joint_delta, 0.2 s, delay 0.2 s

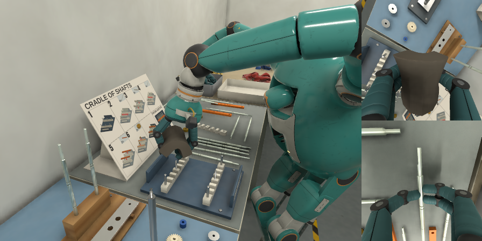R joints 100 102 -122 82 115 -52 108, 378 -623 27, 0 -2 -100, -48 -87 2, 3, tips 0 -11 129, 12 9 129, -12 9 130. L joints 135 70 -118 96 -74 60 45, 578 255 219, 27 0 -96, 96 0 27, 25, tips 0 23 146, 12 -19 147, -12 -19 147. Torso joints 439. Base. Camera 633 771 554, -13 -89 -43, -99 14 1

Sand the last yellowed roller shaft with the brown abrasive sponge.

R459471504475529533481497t500515490i500487492m500484487 L501501500500500501500497t500498500i500502500m500502499
